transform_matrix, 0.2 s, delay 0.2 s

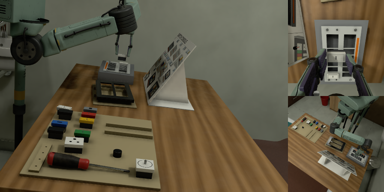R 429 498 138, 0 -1 -100, -96 -29 1, 44. Base. Camera 939 -1144 454, -21 93 -29, 96 26 14
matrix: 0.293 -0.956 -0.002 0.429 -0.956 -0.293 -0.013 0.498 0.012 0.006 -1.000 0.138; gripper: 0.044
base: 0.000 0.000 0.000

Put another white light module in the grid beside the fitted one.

matrix: 0.292 -0.956 0.005 0.416 -0.956 -0.292 0.001 0.577 0.001 -0.005 -1.000 0.120; gripper: 0.033
